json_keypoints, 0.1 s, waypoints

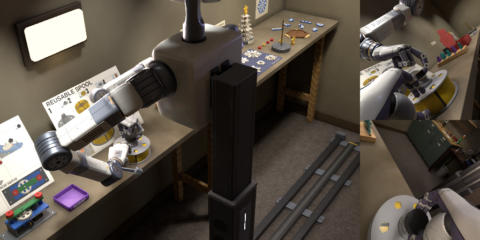R 402 8 96, 0 0 -100, -85 -53 0, 45, tips 15 17 124, 24 77 125, 6 77 125, -10 42 56, -22 41 51. L 352 85 52, 37 -56 -74, -42 62 -67, 31, tips 15 -24 124, 24 -70 125, 6 -70 125, -10 -40 66, -22 -39 60. Base. Camera -823 1100 1199, 55 -64 -54, -77 -63 -4
{"right": {"points": [402.3, 7.6, 215.7, 429.9, 24.7, 95.8, 375.1, -9.6, 95.7], "thumb": [15.1, 17.1, 124.2], "index": [23.9, 76.9, 125.2], "middle": [6.5, 76.6, 124.8], "ring": [-10.0, 42.5, 56.0], "little": [-21.6, 41.4, 51.2]}, "left": {"points": [307.7, 151.8, 141.4, 341.3, 100.5, 35.1, 362.5, 69.1, 69.2], "thumb": [15.1, -24.0, 124.3], "index": [23.5, -70.0, 125.5], "middle": [6.3, -69.9, 125.3], "ring": [-9.7, -40.4, 65.8], "little": [-21.7, -38.9, 59.6]}, "base": [0.0, 0.0, 0.000]}

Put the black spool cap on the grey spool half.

{"right": {"points": [402.5, 5.9, 215.9, 424.2, 19.5, 96.0, 380.8, -6.9, 95.9], "thumb": [17.0, 38.7, 120.4], "index": [22.7, 65.4, 123.2], "middle": [6.3, 66.0, 122.0], "ring": [-9.7, 41.1, 57.4], "little": [-21.2, 41.4, 51.2]}, "left": {"points": [307.7, 150.9, 141.6, 341.4, 99.7, 35.3, 362.5, 68.3, 69.3], "thumb": [15.2, -23.3, 124.8], "middle": [6.3, -69.7, 125.4], "ring": [-9.7, -40.5, 65.9], "little": [-21.5, -38.9, 59.7]}, "base": [-0.1, 0.1, 0.000]}
